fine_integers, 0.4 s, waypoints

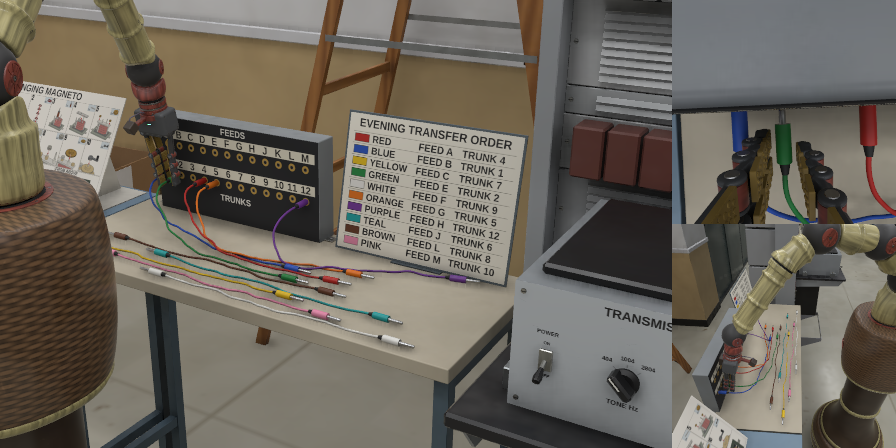R 677 369 104, 19 2 -98, 15 -99 1, 22. Base. Camera -649 -1320 803, 70 61 -36, 65 -76 -1
67705,36934,10403,-31108,-2286,-2997,2186,0,0,0

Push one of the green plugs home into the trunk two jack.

67653,36907,10390,-31105,-2290,-3005,0,19,-1,-4
